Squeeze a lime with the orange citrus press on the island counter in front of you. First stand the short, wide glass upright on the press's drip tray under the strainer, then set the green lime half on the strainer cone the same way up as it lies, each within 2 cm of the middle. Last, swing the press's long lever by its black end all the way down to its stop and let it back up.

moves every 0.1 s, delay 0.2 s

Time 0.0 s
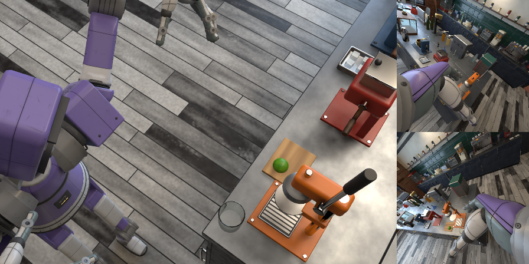C562 R447659282537552577580525446096t515488623i521606624m504606625r487607622e379691230 L495659385510561421407477471096t515512623i521394624m504394625r487393622e441690444

hold
L501501499
L504503497501501500500
L510506493501502500500
L517511489502504500500e517505499
L523516484503505499500e525508498
L529522480503506499500e530511497
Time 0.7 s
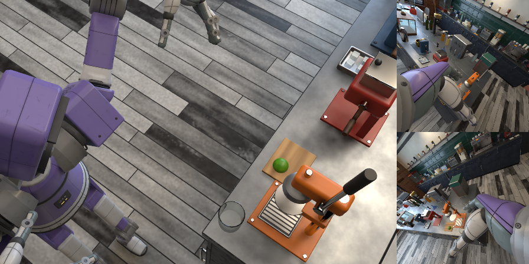C562 R447659282537552577580525445096t515488623i521606624m504606625r487607622e379691230 L498661383508562422407478472096t515512623i521394624m504394625r487393622e445691444

L532527476503507499500e533515496
L534533472503509498500e537520495
L535539469502510498500e539526493
L534544468501510498500e539532492
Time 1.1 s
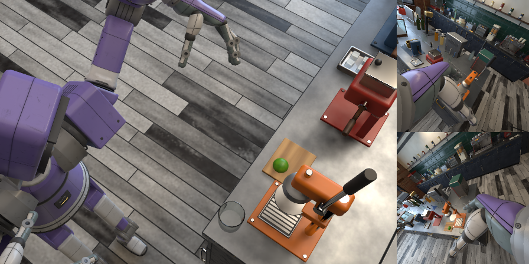C562 R447659282537552577580525445096t515488623i521606624m504606625r487607622e379691230 L510671374501566424404480481096t515512623i521394624m504394625r487393622e459697442

L533550468500510497500e537540492
L529552469498510496500e533547492
L525556470496510496500e529553491
L521559472495508496500e522559491
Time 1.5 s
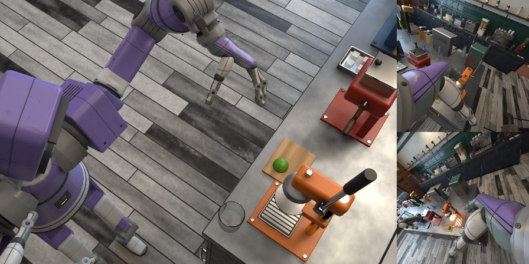C562 R447659282537552577580525445096t515488623i521606624m504606625r487607622e379691230 L525691361492567426401484496096t515512623i521394624m504394625r487393622e475713438

L516559476494506496500e512563492
L512560482493504495500e502567493
L507555489492501495500e492565493
L503556494492499495500e482566494
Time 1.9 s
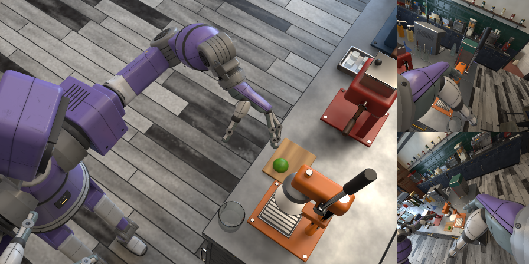C562 R447659282537552577580525445096t515488623i521606624m504606625r487607622e379691230 L533716349488561422401490508096t515512623i521394624m504394625r487393622e481739435

L500552501493497494500e472560496
L498551507493494494500e463556497
L495547513495492495500e457549497
L493547517498491496500e455541497
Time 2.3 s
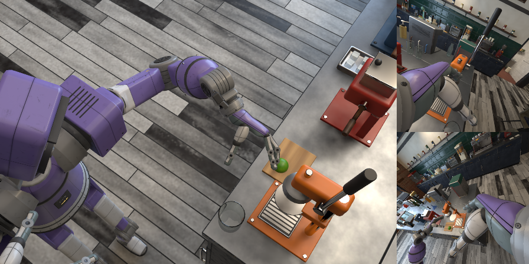C562 R447659282537552577580525445096t515488623i521606624m504606625r487607622e379691230 L534739348495553415400500506096t515512623i521394624m504394625r487393622e469765433

L491548519500491498500e453533498
L489552520502492500500e451526498
L487553520505493501500
L486553519506494503500
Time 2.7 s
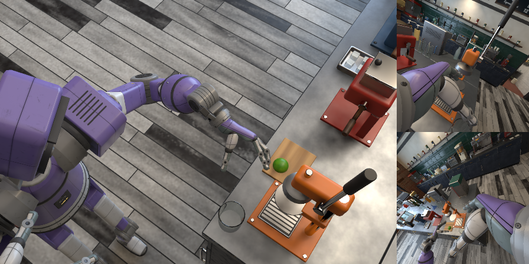C562 R447659282537552577580525445096t515488623i521606624m504606625r487607622e379691230 L532760355509550414400505493096t515512623i521394624m504394625r487393622e449781431

L484548517506495504500
L484542514506496504500
L486534512506498503500
L489526509505499503500
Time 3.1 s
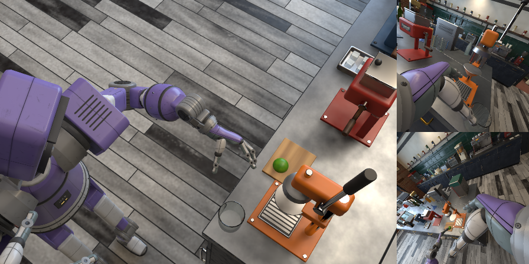C562 R447659282537552577580525446096t515488623i521606624m504606625r487607622e379691230 L525782363514557419401503485096t515512623i521394624m504394625r487393622e431785430

L493516506503499502500
L497507502
hold
L500500500
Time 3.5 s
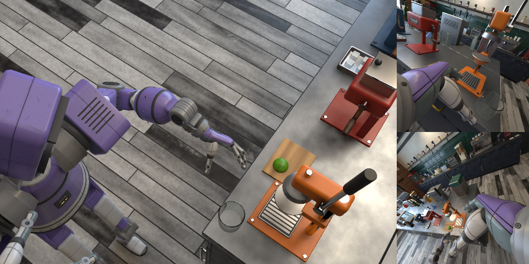C562 R447659282537552577580525445096t515488623i521606624m504606625r487607622e379691230 L521791367514562423402500483096t515512623i521394624m504394625r487393622e425785430

hold
hold
L501500492
L502500480
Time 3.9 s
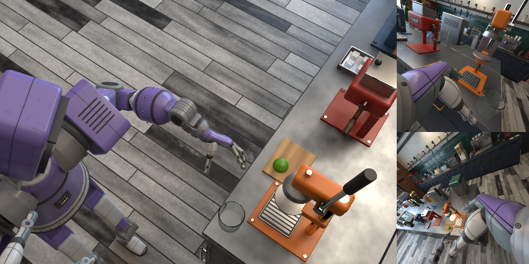C562 R447659282537552577580525445096t515488623i521606624m504606625r487607622e379691230 L521792367514563423402500483096t515512623i521394624m504394625r487393622e425785430

L503502470
L504504464
L504509463
L504515465
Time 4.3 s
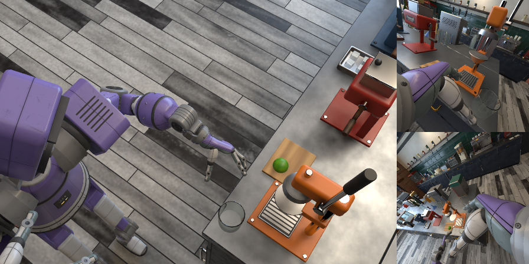C562 R447659282537552577580525445096t515488623i521606624m504606625r487607622e379691230 L522792358514563423402500483096t515512623i521394624m504394625r487393622e430791424

L505521468
L505525471
L504525474
L504522477
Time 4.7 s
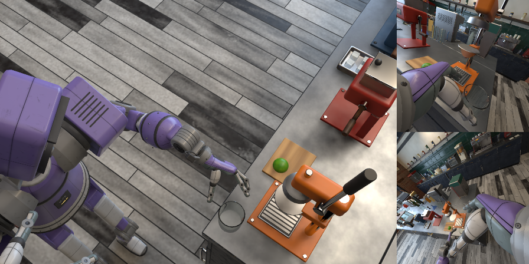C562 R447659282537552577580525445096t515488623i521606624m504606625r487607622e379691230 L524799343514562423402500483096t515512623i521394624m504394625r487393622e434797413

L503518482
L502514486
L501509491
L501504496
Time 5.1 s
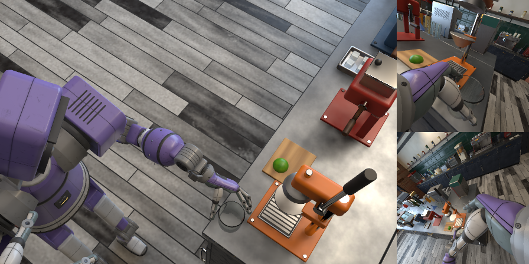C562 R447659282537552577580525445096t515488623i521606624m504606625r487607622e379691230 L526808334514563423402500483096t515512623i521394624m504394625r487393622e434801405

hold
hold
Lm500501500r500501500
Lt500496501m500505500r500505500
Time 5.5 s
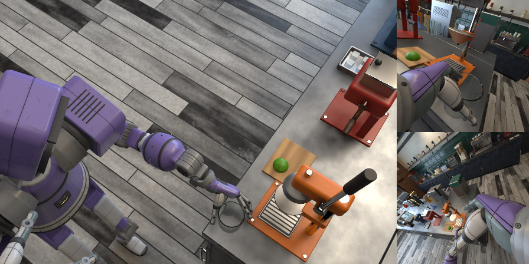C562 R447659282537552577580525445096t515488623i521606624m504606625r487607622e379691230 L526810332514562423402500483096t515512623i521394624m504394625r487393622e434801404

hold
Lm500505500r500505500
Lt500493500m500505500r500505500
Lt500494500m500505500r500505500
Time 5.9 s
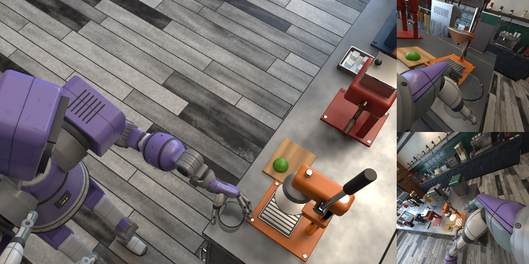C562 R447659282537552577580525445096t515488623i521606624m504606625r487607622e379691230 L526810332514562423402500483096t515508624i521394624m504398625r488398622e434801404

Lt500494500m500505500r500505500
Lt500495500m500505500r500505500
Lt500494500m500505500r500505500
Lt500494500m500505500r500505500
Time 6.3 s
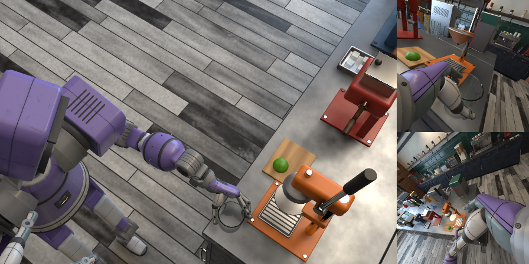C562 R447659282537552577580525445096t515488623i521606624m504606625r487607622e379691230 L526810332514563423402500483087t515502624i521394624m504404625r488404622e434801404

Lt500494500m500505500r500505500
Lt500494500i500503501m500501500r500498500
Lt500485501i500508503m500504500
Lt501477499i500513503m500506499
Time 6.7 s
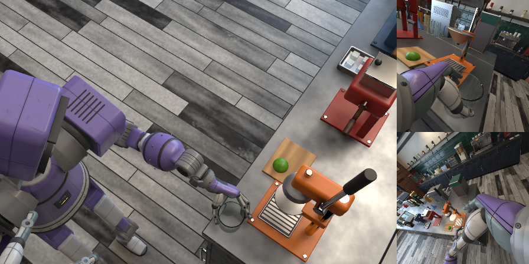C562 R447659282537552577580525445096t515488623i521606624m504606625r487607622e379691230 L526810332514563423402500483081t515498624i521394624m504408625r488410622e434801404

L500500500t501474499m500508500
L501492501500496500500i500508502
L504480501500492500500i500505501
L515478505500488500500
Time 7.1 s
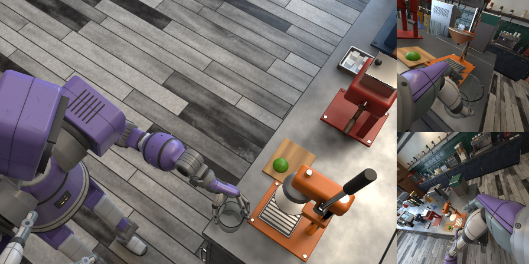C562 R447659282537552577580525445096t515488623i521606624m504606625r487607622e379691230 L526810332514563423402500482077t515497624i521401626m504409625r488406622e433802403

L530488513500486500500t504474499
L538496517500485500500
L536499515500487500500
L528500512500490500500e516500489
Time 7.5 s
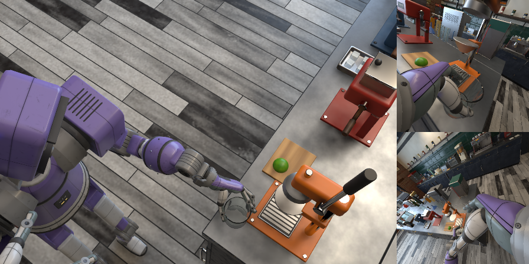C562 R447659282537552577580525445096t515488623i521606624m504606625r487607622e379691230 L536803336528563427407500464077t514497624i521400626m504409625r488406622e438804394

L522500509500492500500e514499495
L514499506501494499500e509499497
L506499503
L501500501500499500500
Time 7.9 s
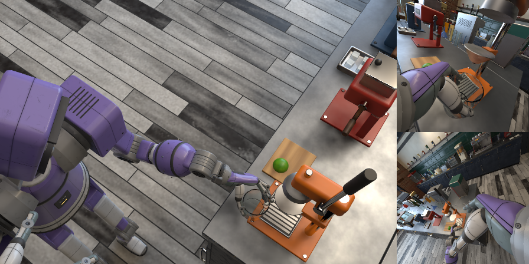C562 R447659282537552577580525445096t515488623i521606624m504606625r487607622e379691230 L547803341538562431412499452077t514497624i521400626m504409625r488406622e444804390

hold
Li499504501
L508499499
L521499497
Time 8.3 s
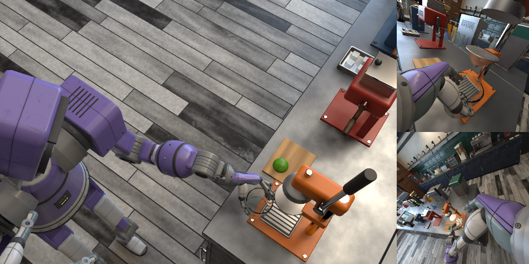C562 R447659282537552577580525445096t515488623i521606624m504606625r487607622e379691230 L548804342539562432413500450077t514497624i521400626m504409625r488406622e444804390

L532499496
L537499497
L534499497
L529499498
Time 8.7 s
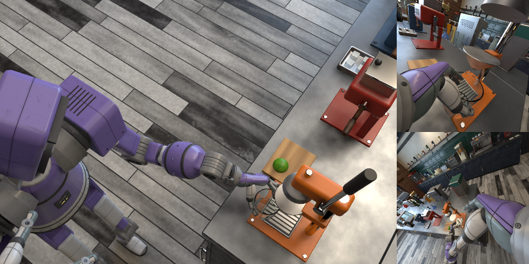C562 R447659282537552577580525445096t515488623i521606624m504606625r487607622e379691230 L558804340539562432413500450077t515496625i520400626m504408625r488406622e455801387

L521502498
L513506499
L505506500
hold
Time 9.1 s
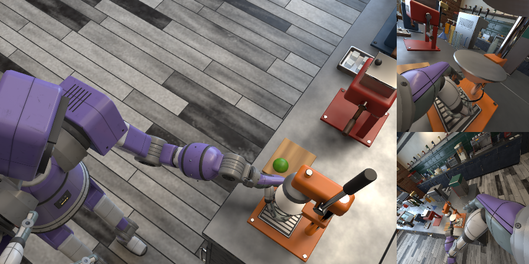C562 R447659282537552577580525445096t515488623i521606624m504606625r487607622e379691230 L570805339539562432413500450077t515496625i520400626m504408625r488406622e462798385

hold
hold
L500501500t501482500i501503501m500505500
Lt500495500i500501500m500501500
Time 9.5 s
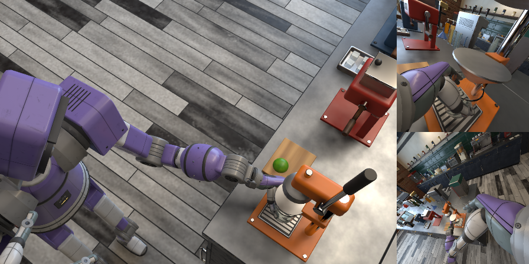C562 R447659282537552577580525445096t515488623i521606624m504606625r487607622e379691230 L570805339539562432413500450077t516496625i520400626m504409625r488406622e462798385

L499501501t500501500i500499500m500499500r500499500
Lt500501500i500499500m500499500r500498500
L499501502t500501500m500498500r500497500
Lt500501500m500497500r500497500
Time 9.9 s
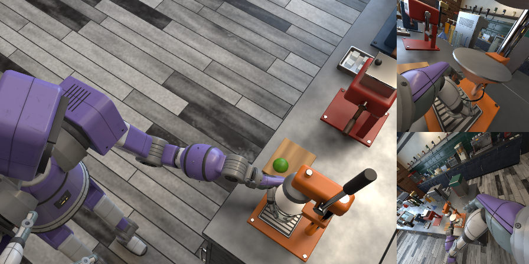C562 R447659282537552577580525445096t515488623i521606624m504606625r487607622e379691230 L570806340539562432413500450080t516499624i520399626m504408626r488405622e462798385

L499500502t499508500i500499500m500491500r500493500
L498499504t499513498i500497499m500487500r500493500
L495497510r500493500
L491494516r500495500
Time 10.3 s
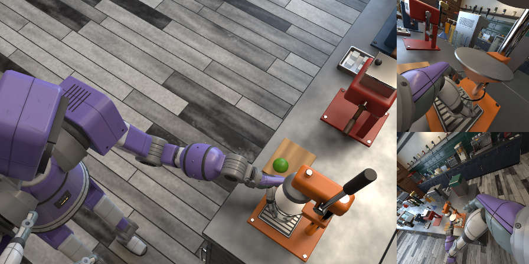C562 R447659282537552577580525445096t515488623i521606624m504606625r487607622e379691230 L570806340539563432413500450089t516504625i520397625m504402626r488400622e461799386

L486490524500498500500t500502500i501498499
L483486530501496501500i501498499
L483485537501493501500e485501520
L486487541501491501500
